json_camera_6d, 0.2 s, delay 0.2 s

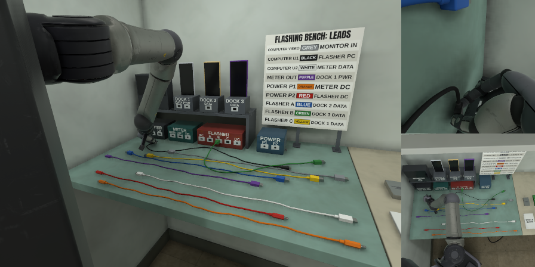R -212 37 992, 44 49 76, -81 -15 57, 2, tips 12 30 104, 16 52 105, 5 37 58, -8 34 52. Base. Camera 362, -5 -94 -33
{"arm": {"position": [-0.212, 0.037, 0.992], "rotation": [-0.391, 0.860, -0.327, -0.810, -0.152, 0.567], "gripper": 0.002, "thumb": [0.012, 0.030, 0.104], "index": [0.016, 0.052, 0.105], "middle": [0.005, 0.037, 0.058], "ring": [-0.008, 0.034, 0.052]}, "base": [0.000, 0.000, 0.000]}

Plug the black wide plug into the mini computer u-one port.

{"arm": {"position": [-0.213, 0.018, 0.986], "rotation": [-0.390, 0.862, -0.324, -0.808, -0.152, 0.569], "gripper": 0.000, "thumb": [0.015, 0.038, 0.102], "index": [0.014, 0.043, 0.103], "middle": [0.005, 0.037, 0.054], "ring": [-0.008, 0.034, 0.049]}, "base": [0.000, 0.000, 0.000]}
